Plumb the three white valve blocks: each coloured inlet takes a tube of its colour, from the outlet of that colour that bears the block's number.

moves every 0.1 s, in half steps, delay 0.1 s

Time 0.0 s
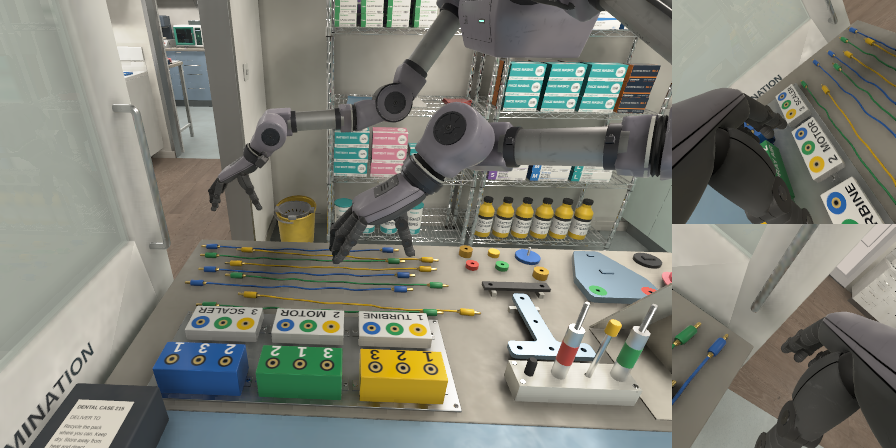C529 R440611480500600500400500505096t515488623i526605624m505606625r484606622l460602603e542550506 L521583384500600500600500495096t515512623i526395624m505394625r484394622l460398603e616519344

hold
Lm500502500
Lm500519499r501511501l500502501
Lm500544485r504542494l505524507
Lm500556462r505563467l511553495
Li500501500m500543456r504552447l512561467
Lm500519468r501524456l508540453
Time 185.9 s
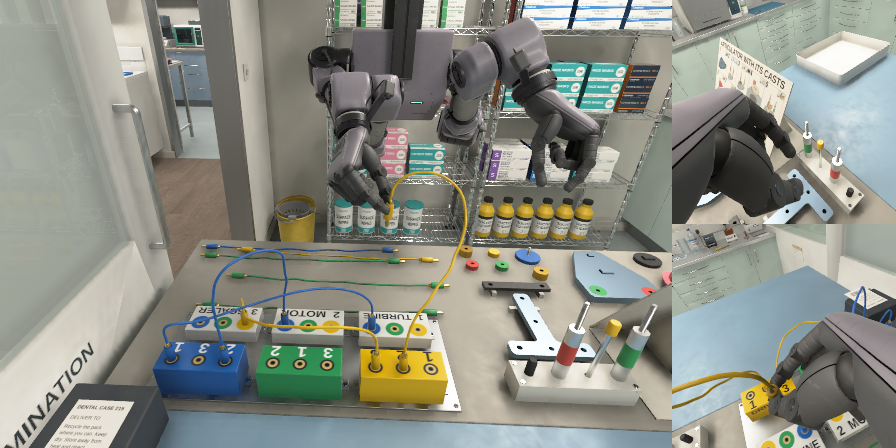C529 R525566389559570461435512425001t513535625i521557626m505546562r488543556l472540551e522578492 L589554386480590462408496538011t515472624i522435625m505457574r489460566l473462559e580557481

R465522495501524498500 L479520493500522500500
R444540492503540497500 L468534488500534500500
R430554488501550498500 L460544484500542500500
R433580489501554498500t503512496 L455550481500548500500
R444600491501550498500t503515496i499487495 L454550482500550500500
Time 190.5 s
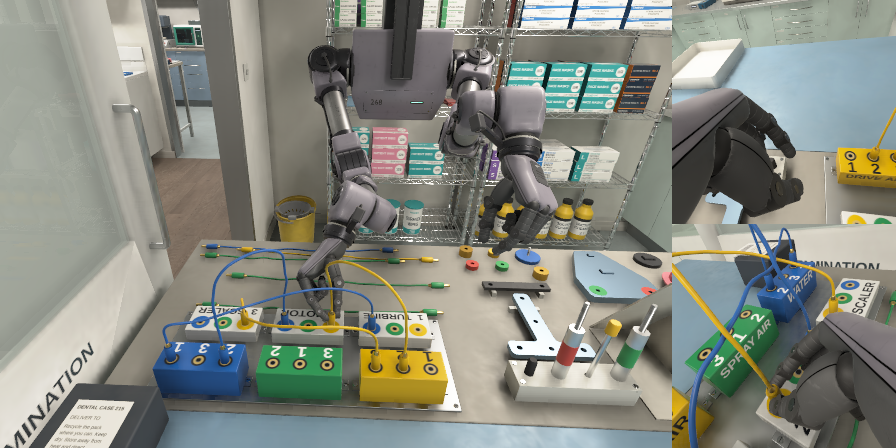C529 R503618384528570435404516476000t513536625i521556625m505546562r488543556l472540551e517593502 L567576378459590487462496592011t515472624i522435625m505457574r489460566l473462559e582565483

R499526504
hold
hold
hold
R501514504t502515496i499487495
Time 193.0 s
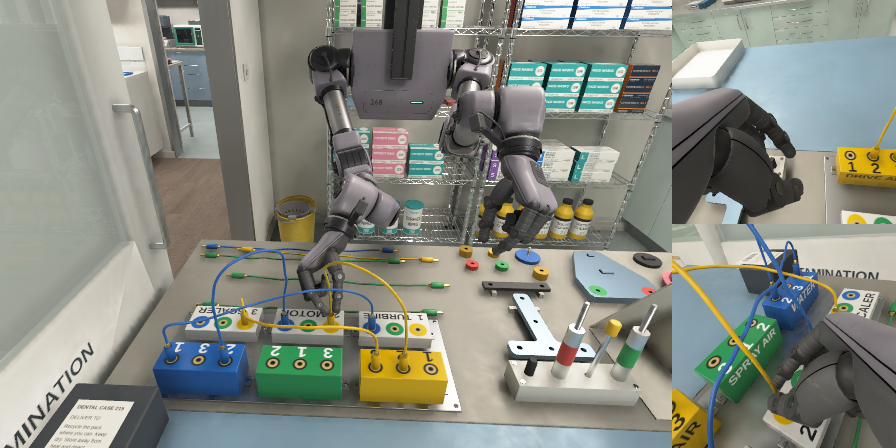C529 R503614383527571435404514476000t515537625i521556626m505543574r489540566l473538560e518591501 L567576379459590487462496592011t515472624i522435625m505457574r489460566l473462559e582565483

Ri499494499
R500502500t500499499i499493498
Rt500501500i499496499
Rt501510498i499491497m500500498r500500499l500500499
Rt501511497i499491496m500500497r500500497l500500497
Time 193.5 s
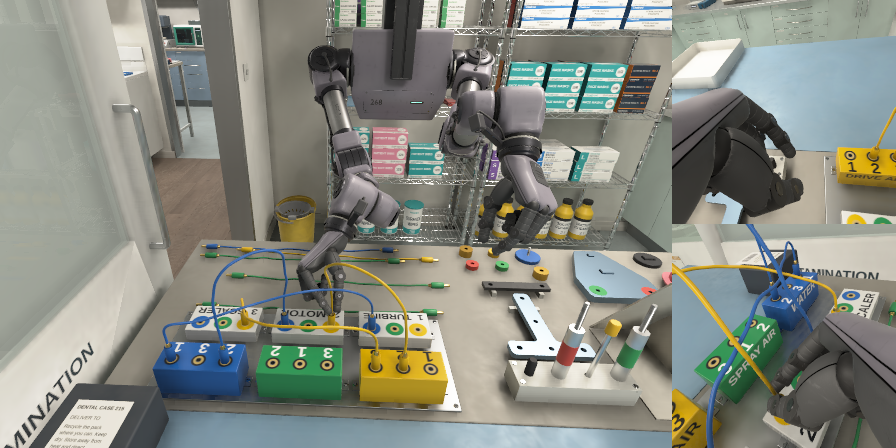C529 R503614383527571434404514476000t515535625i521551626m505543574r489540566l473538560e518591501 L567576379459590487462496592011t515472624i522435625m505457574r489460566l473462559e582565483

Rt501509498i499492497m500500497
Rt501509497m500500497r500500497
R500504500m500500497r500501498l500501498
R500506500
R501508502
R501512504
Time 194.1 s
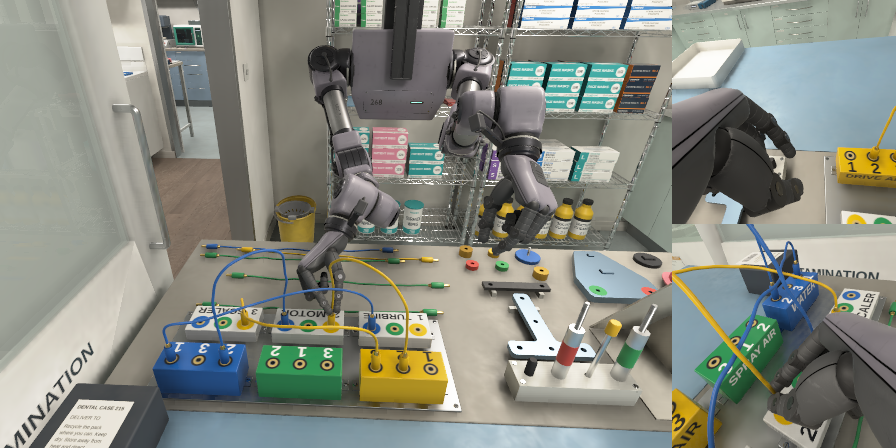C529 R503614383527570434404514476000t515537624i521550626m505543570r489541562l473538556e518591501 L567576379459590487462496592011t515472624i522435625m505457574r489460566l473462559e582565483

R501518504m500500501l500500501
R500522506r500500501
R500528508i499492497
R501532510t500511497i499490496
R501536512t500512497i499489496
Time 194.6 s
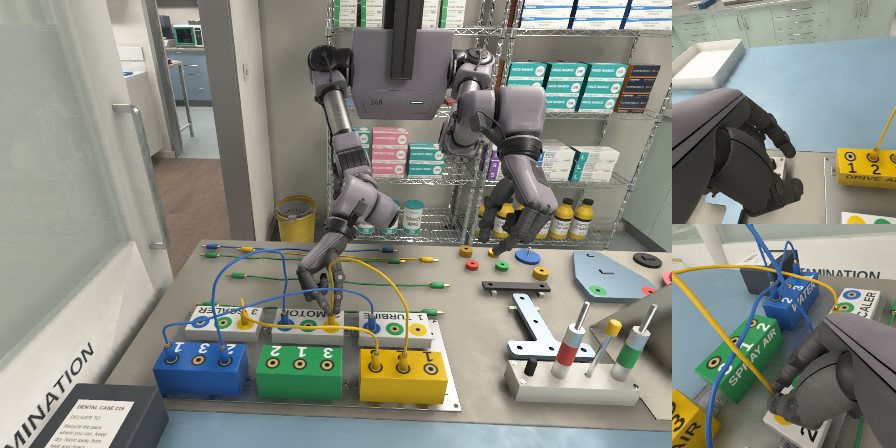C529 R503614383527569433404514476000t516536624i521550626m505543570r489541562l473539556e518592502 L567576378459590487462496592011t515472624i522435625m505457574r489460566l473462559e582565483

R501532512t500514496i499487495m500500499r500500499
R501536512t501515495i499486494l500500499
R501536510t501517495i499485494
R501540512t501518494i499484493r500500499
Rt500519493i498482492m500501499l500500499
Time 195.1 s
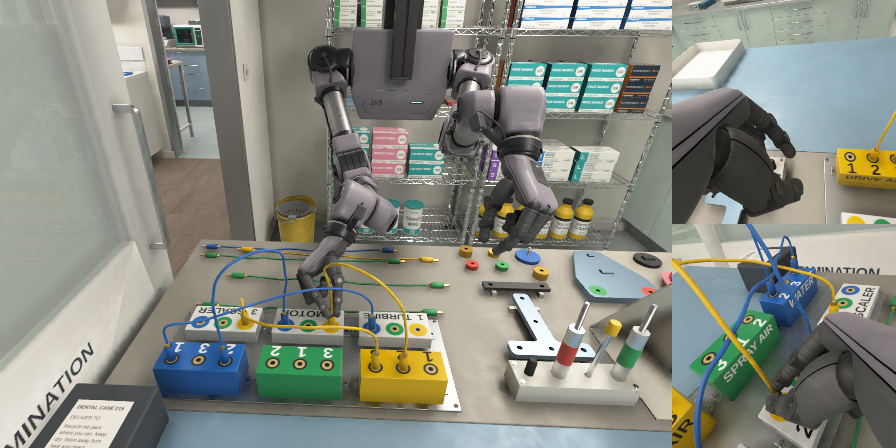C529 R502616384527569433404514475000t517536625i521551626m505543569r489541561l473539556e518594503 L567576378459590487462496592011t515472624i522435625m505457574r489460566l473462559e582565483

Rt500521493i498481492r500500499
hold
Rt500523492i498479490m500500499r500500499
Rt500525491i498478489l500500499
R505530511t501526490i498477488m500500498r500501498
R504520507t501527490i498476488m500500498l500501498
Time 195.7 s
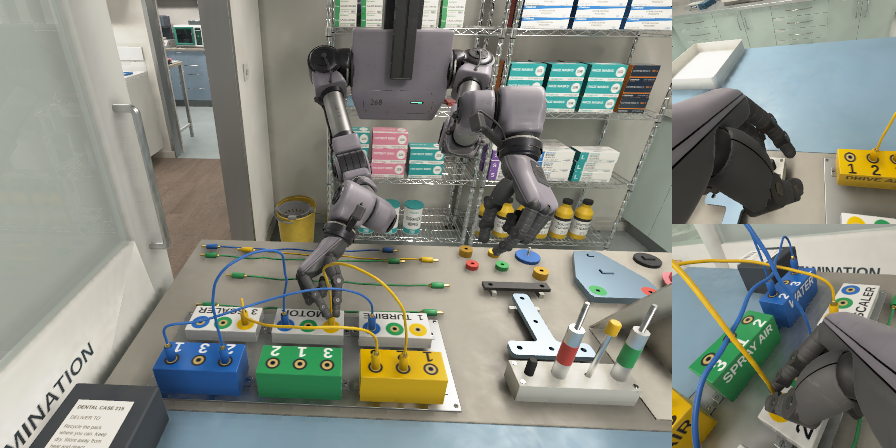C529 R502617384527568432404514475000t517536625i521551626m505544567r488541560l473539554e518594503 L567576378459590486462496592011t515472624i522435625m505457574r489460566l473462559e582565483

R502512506t501526489i498475487m500500497r500501498
R501502504t501525490i498476488r500501498l500501498
R501494502t501523491i498477489m500501498r500501498
R500488500t502522492m500501498
R499488498t502521492i498478490r500500499l500501499
